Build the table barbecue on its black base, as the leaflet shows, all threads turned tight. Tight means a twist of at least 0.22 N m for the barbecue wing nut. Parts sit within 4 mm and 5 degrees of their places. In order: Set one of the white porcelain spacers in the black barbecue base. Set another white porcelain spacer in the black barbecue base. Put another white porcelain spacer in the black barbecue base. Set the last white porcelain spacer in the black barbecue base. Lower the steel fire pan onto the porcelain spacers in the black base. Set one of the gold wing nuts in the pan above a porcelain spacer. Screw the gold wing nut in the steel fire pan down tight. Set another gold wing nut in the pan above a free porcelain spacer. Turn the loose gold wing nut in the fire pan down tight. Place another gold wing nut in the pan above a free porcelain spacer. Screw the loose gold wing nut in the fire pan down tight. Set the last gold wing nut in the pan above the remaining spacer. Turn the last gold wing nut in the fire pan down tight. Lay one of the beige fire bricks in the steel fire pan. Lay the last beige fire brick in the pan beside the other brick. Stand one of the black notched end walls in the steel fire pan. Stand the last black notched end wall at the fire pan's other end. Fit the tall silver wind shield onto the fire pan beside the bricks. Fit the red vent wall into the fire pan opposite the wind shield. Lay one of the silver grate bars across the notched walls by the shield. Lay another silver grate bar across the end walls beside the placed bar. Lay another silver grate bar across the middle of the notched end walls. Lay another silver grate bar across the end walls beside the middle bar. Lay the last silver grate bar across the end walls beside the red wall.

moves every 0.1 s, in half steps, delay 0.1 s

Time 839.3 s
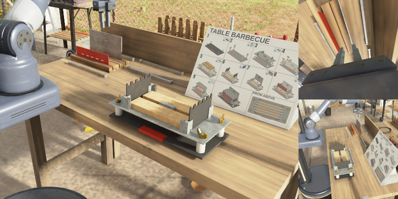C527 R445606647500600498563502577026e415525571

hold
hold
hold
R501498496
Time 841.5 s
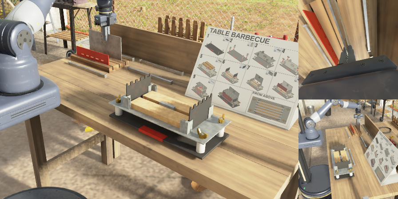C527 R445622648499600500563500578003e417532575

R503440494
R507438485
R517446467
R527456446
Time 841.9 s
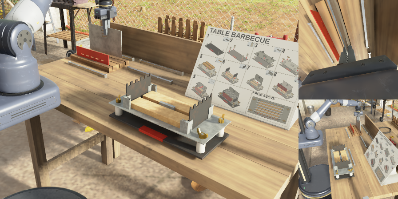C527 R446614647499600500562501578003e417527572

R539460426
R545458413
R551460406502502502500
R551464404
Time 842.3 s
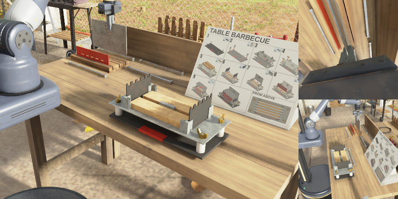C527 R454605632499600500562500578003e419516561

R551468404
R549468404
R549468404
R549470404
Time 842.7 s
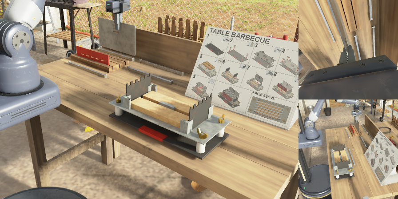C527 R464599615498600501563501578003e421506547

R551472404502500502500
R551474404
R549474404
R549474404
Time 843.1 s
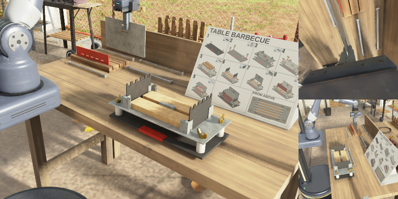C527 R477593591497600502563501578003e423501535

R549474404
R549476404
R550476402502502502500
R550476402
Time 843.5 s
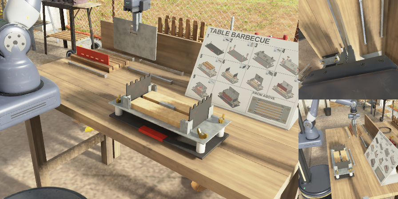C527 R489589571497600502563500578003e425498526

R551478404
R549478406
R549480404
R549480406502500500500
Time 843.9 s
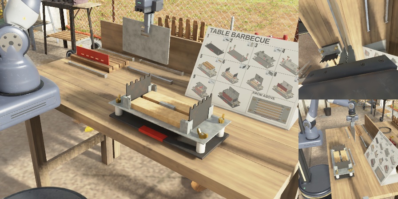C527 R500585549496600503563501577003e428497517

R549482404
R549482404
R551484404
R549486406
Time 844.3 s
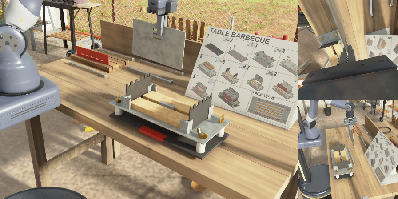C527 R512582528496600504563500578003e434499510

R549486404500500502500
R549488406502500502500
R546496411
R540502422
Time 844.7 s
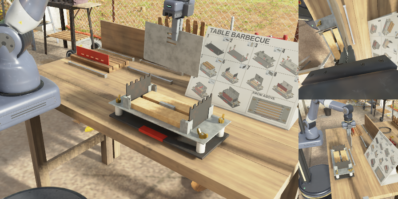C527 R524580507495600504563500578003e443505503

R527508444
R517518465
R505536485
R498550498
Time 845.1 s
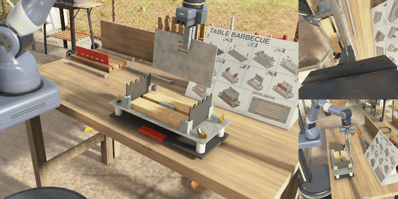C527 R531584494495600504563500578003e450511497

R496546501
R496530501
R496512501
hold
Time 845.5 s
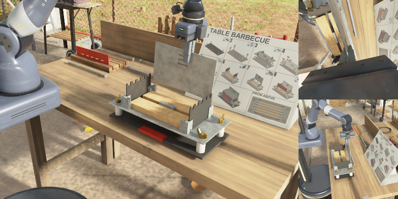C527 R531593493495600504563500578003e452513497

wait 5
R496494499
hold
hold
hold
R496490501502502502500
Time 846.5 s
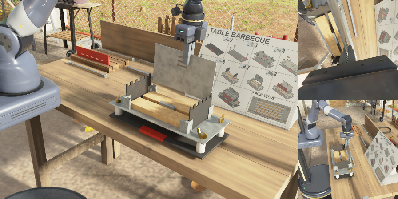C527 R531595493495600504563500578003e452513497

R493488503
R493498503
R495510503
R498516502
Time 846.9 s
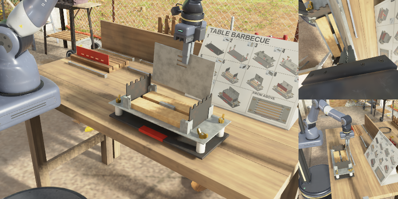C527 R530595494494600505564500577003e452513497

R498514500
R501506496
R503500494
R500500498498500498500
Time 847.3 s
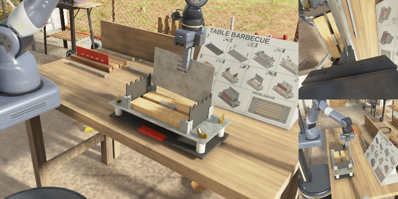C527 R531599494494600505564500577003e453514497

R495504503497500495500
R491508504495500495500
R491514506497500495500
R493520505498500498500
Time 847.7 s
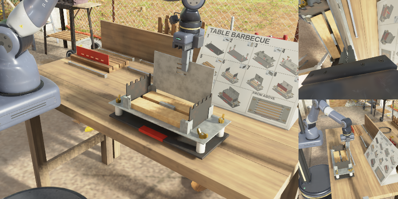C527 R530602494498600502564500577003e452513497

R496522501
R496518499
R496510499
R498502500
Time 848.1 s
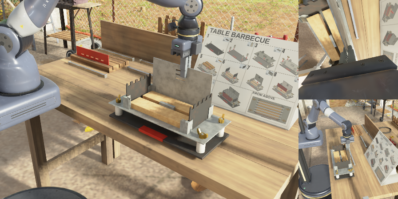C527 R530607494498600501564500577003e453513498

hold
hold
R496500501500500500513
hold
hold
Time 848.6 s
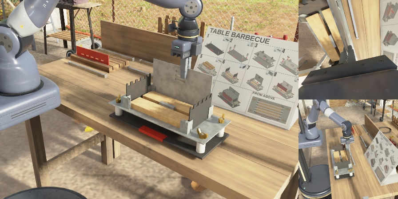C527 R530608494499600501564500577004e453514498

hold
hold
hold
hold
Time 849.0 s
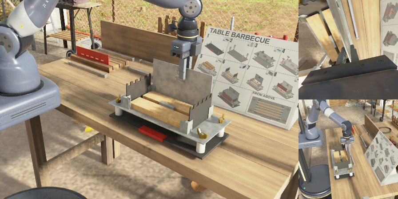C527 R530608494499600501564500577016e453514498

hold
R500500500
hold
hold
R498498500
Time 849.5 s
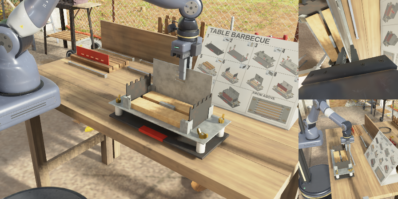C527 R530608494498600501564500577016e453514498

hold
R498494500
R498472500
R498450500
R497438504
R492438509500500500510
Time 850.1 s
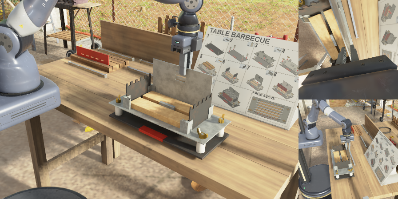C527 R530602494499600501564500577016e451512498

R481448525
R467464544
R452476570
R438486588
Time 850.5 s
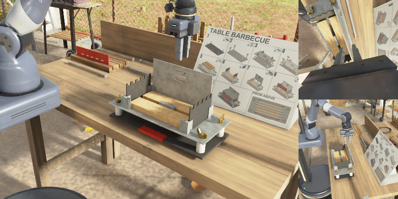C527 R526591500499600501564500577026e445507500

R432494597
R430500598
R429506600
R430508598
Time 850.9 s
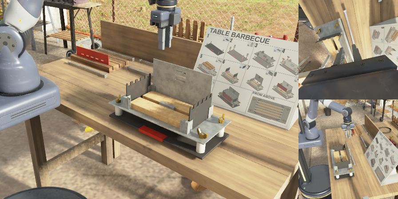C527 R512590520499600500564501577026e434499508

R429512600
R429514600
R432516599
R432518597
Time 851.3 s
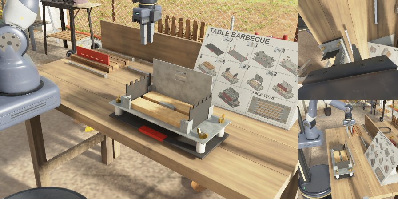C527 R496592542499600500564501577026e425496515

R432520597
R432520599
R432522597
R430524596502498500500
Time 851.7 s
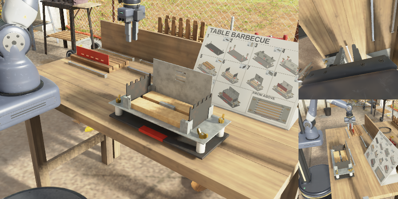C527 R481597564499600500564501577026e420495523

R433524595
R432526597
R432528597
R432530597
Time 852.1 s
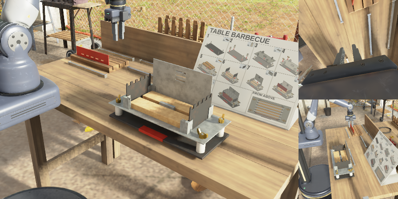C527 R465603585499600500563501578026e417497533

R435530595
R435532595
R435536593
R437538592
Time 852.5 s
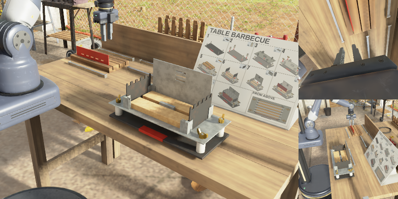C527 R450610607499600500563501577026e415503546

R443540583
R452542570
R469538543
R484530519
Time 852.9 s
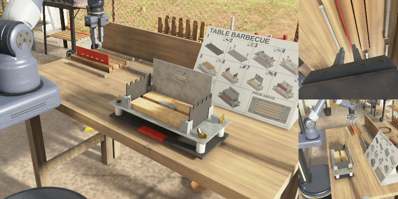C527 R438618624499600500563501578026e412512560

R495516507
hold
hold
hold
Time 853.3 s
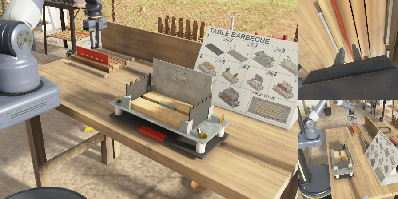C527 R435624628499600500563501578026e411515563

R501498496
hold
R501498494
R503498494
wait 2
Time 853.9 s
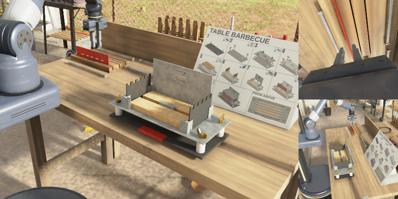C527 R435623628499600500563501578026e412515563

hold
R499516496498500500490
R497536495498498498500
R499546496
R500544498
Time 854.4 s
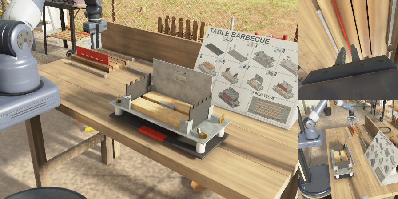C527 R435628628499600499563501578016e412517565

R500540498
R498532498
R499516496
R501504496
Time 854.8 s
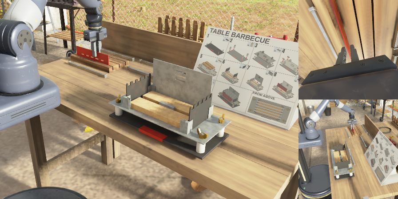C527 R435637628500600499562501578016e413521568

hold
R500498498500500500484
hold
hold
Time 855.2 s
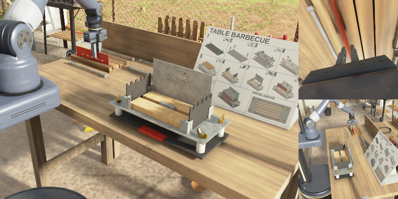C527 R435637627500600499563501578012e413521568

hold
hold
hold
R498474498
R499448496
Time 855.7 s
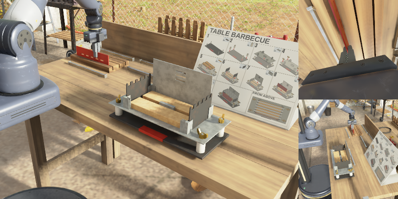C527 R435637627500600499563501578003e413521568

R502434492
R508436481
R520438461
R528440438
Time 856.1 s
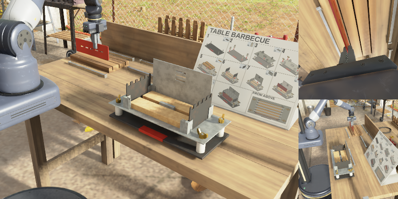C527 R436626626500600499562501578003e412515563

R537444415
R544448399502502502500
R550452392
R550456390
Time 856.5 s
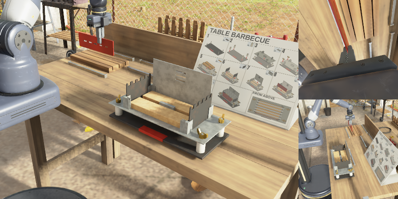C527 R445613606499600500563501578003e413504548

R550460390
R550464388
R551466386
R551468384
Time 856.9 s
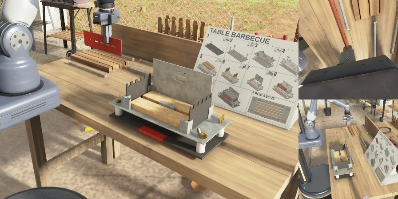C527 R457605582499600500563501578003e413495532

R553470384502500502500
R553472384
R553474386
R552476388
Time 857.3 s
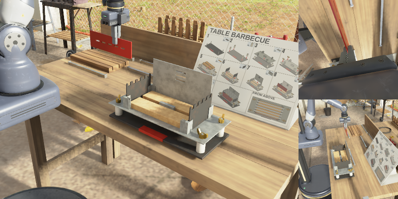C527 R468599557498600501563500578003e412491518

R553476384
R553478384
R553480384
R554482382
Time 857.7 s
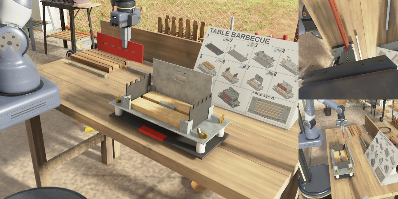C527 R480594532498600502563500578003e412490510

R556484382500500502500
R555486384
R555490384
R554492382500502500500
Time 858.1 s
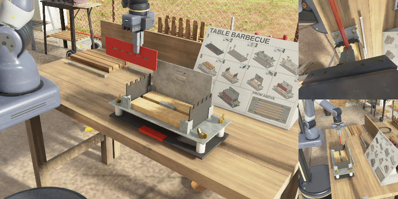C527 R491591510497600502563500578003e418491503

R553494384
R553498386502500500500
R552506388
R549514395
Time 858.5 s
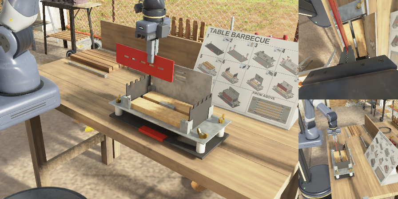C527 R504591482497600503563499578003e428496495

R539522416
R528530438500500502500
R517544465
R507554485
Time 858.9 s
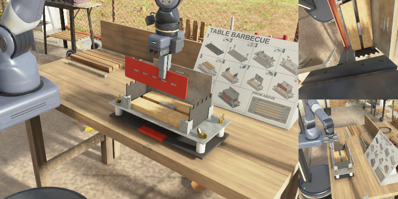C527 R512597465496600503563500578003e438503486

R501552496
R498542500
R498524502
hold
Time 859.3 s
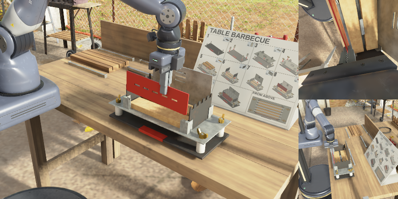C527 R512608464496600503563500578003e443507484

hold
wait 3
R497496504
hold
R497496504
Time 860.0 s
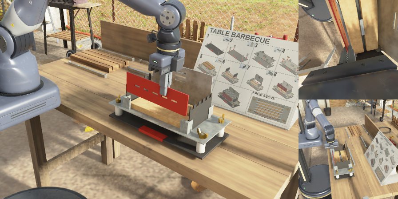C527 R512608464496600503563500578003e443507484

hold
hold
R496502499502500500500
R494506499504502501500
R494512499
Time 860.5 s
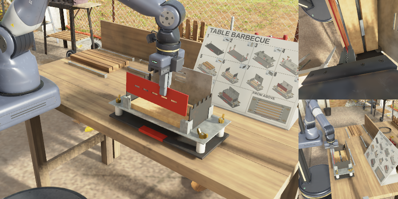C527 R512609464496600504563499577003e443507484

R498516500
R498518502500500502500
R498516502
R502510498
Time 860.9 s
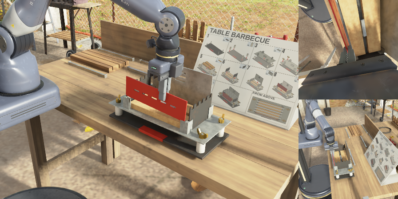C527 R511613464495600504564500577003e445509483

R505504497
R502502498498500498500
R498506502497500495500
R495512503497500495500
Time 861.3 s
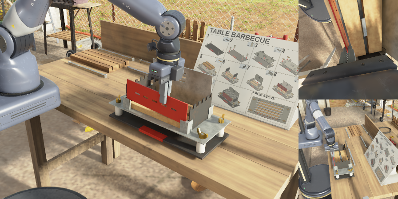C527 R512615464496600503564500577003e446510483

R495516503497500495500
R495520503
R498524502
R498522502
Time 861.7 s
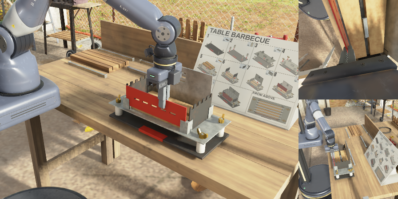C527 R511620464499600501564499577003e446510483

R498512502
R498504502
hold
hold
R498502500500500500513
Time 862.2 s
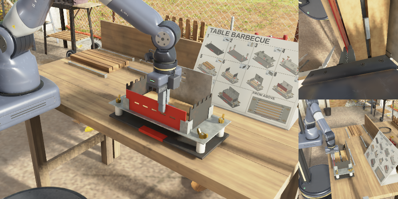C527 R511623464499600501564499577003e448511483

hold
hold
hold
hold
